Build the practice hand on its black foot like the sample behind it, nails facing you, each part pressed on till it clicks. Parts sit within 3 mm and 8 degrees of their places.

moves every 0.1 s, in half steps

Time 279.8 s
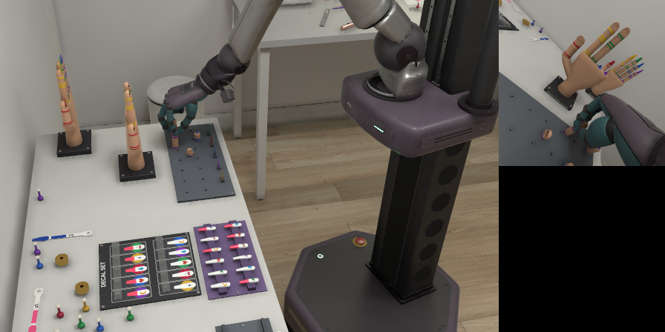C536 R456702567482598509404484478003t516539624i523550624m505563627r490538559l478541551e527577555

Rt500491500i502512501m500507499r500500502l500499501
Ri501515501m500506498r500501504l501497503
Rt500493501i501514501m501504498r500500503l501498505
Ri499511500m501501498r500502505
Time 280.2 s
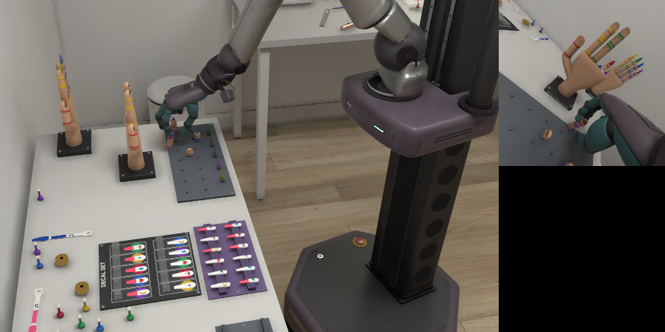C536 R456702567482598509404484478022t515531624i524565625m506571625r491539562l479539554e527577555

Ri499505500m501498499l500500502
Rt500499500i499498501m500495501l500501503
Ri500495501m500495501
hold
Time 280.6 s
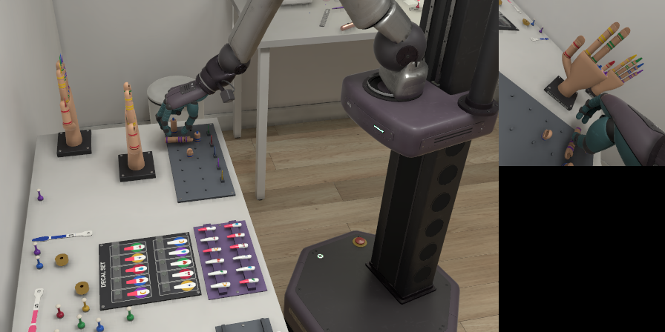C536 R456702567482598509404484478023t515529625i523567626m506567626r491540566l479540558e527577555

Rl500500501
hold
Rl500499501
hold
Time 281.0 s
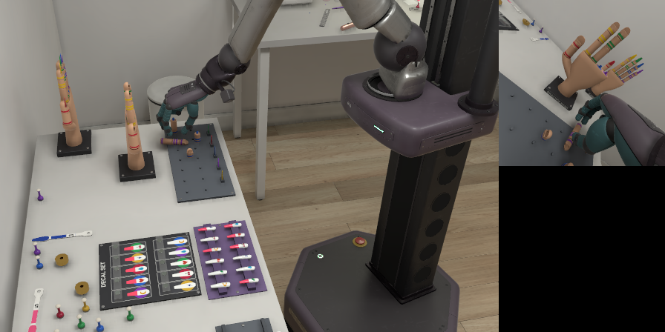C536 R456702567482598509404484478022t515529625i524565626m506566625r491540566l478540559e527577555

hold
hold
hold
hold
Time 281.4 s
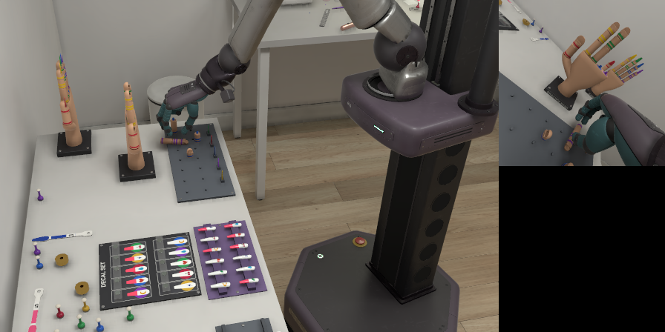C536 R456702567482598509404484478022t515529625i524565626m506566625r491540566l478539559e527577555

hold
Rt500497501i500504501m500498499
Rt499486502i498516502m499487489
Rt500472501i497530501m499481472
Rt500466498i494534497m500481459
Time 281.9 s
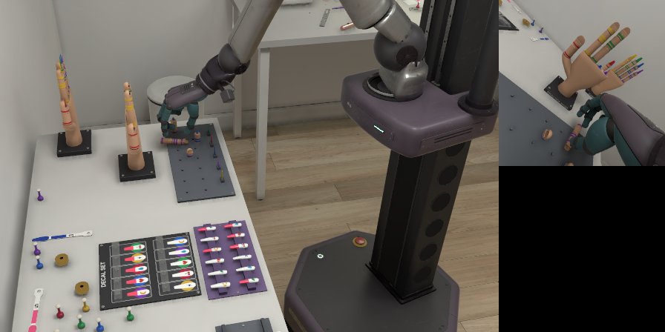C536 R456702567482598509404484478036t515515627i522581628m505552613r491540566l478539559e527577555

Rt500472497i494524496m501491466
Ri494512497m501498478
hold
Rm500500495
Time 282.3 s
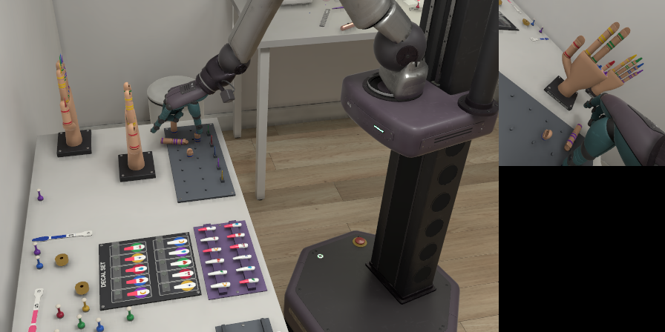C536 R456702567482598509404484478071t515488623i515605624m506544576r491540566l478539559e527577555

Rt500503501i500497501
R502500501503496500500t500515501i500488501
R502500501508490499500t500516501i500488501
R503500502516480499500i500489500
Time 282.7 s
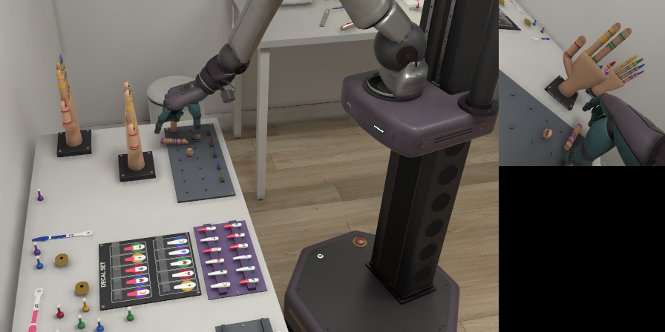C536 R456702567482598510404485475053t515500625i515593626m506543574r491540566l478539559e527577555

R503500502520472500500t500510500i500490500
R504500505526462502500t500514500i500489500
R504502505530454503500t500514500i500489500
R505502506535446506500t500511500i500489500
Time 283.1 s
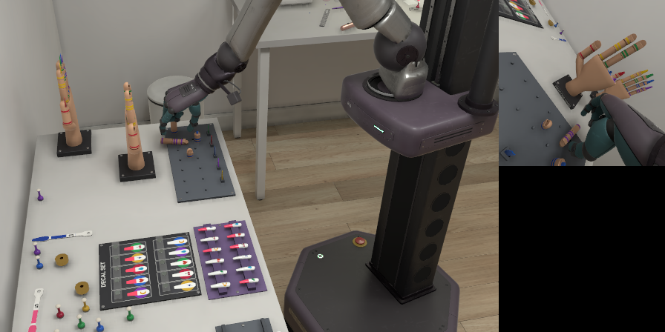C536 R457702568478595520412489454032t515515624i515580626m506543574r491540566l478539559e527577554

R507502508536442509500t500509500i500488500
R508502509533440512500t500508500i500487500
R510504510531438515500t500509500i500493500
R509504512526436519500t500503500i500494500
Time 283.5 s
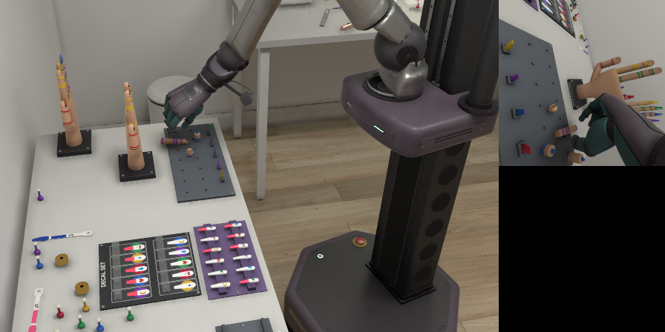C536 R457703569463588529434497425015t515525625i515567626m506543574r491540566l478539559e525578554

R509504512522436521500t500504500
R508504513517436525500i500495499
R508504513512440524500t500503500i500499500
R508506513508446523500
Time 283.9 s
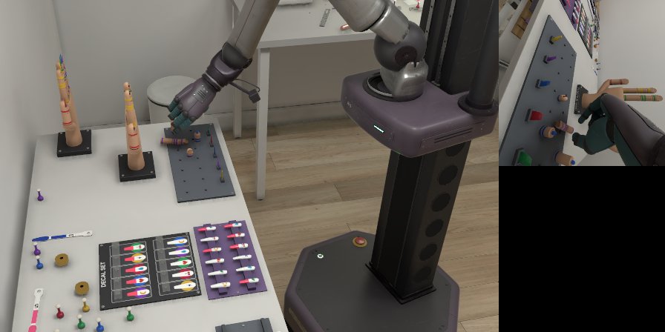C536 R457703571441578520468500405009t515529625i515563625m506543574r491540566l478539559e521582558

R506508512505454521500i500501500
R506512509501466516500
R502516507500478510500
R502514504499488504500
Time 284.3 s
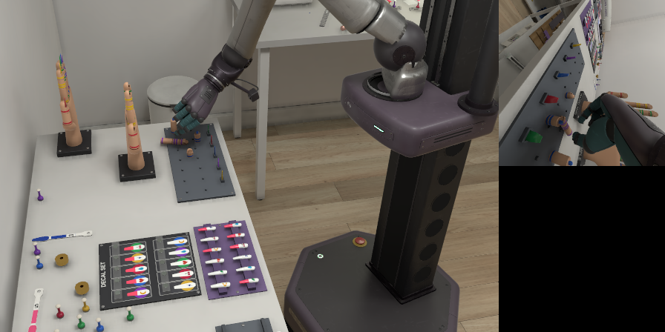C536 R457705572431572507490500401009t515530625i515563625m506543574r491540566l478539559e516588563

hold
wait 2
R503498500
hold
hold
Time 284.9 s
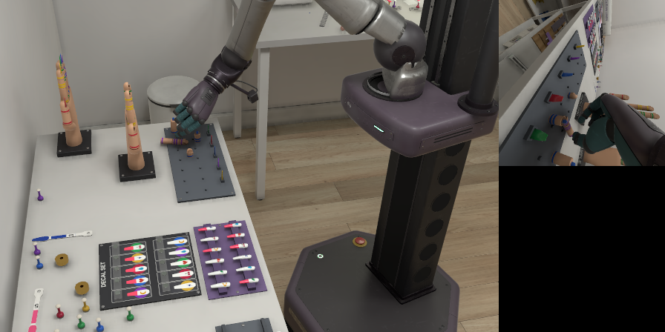C536 R457706572430571505492500400009t515530625i515563625m506543574r491540566l478539559e516589564

R501504498500500503500
R501510498
R501520498
R501528498
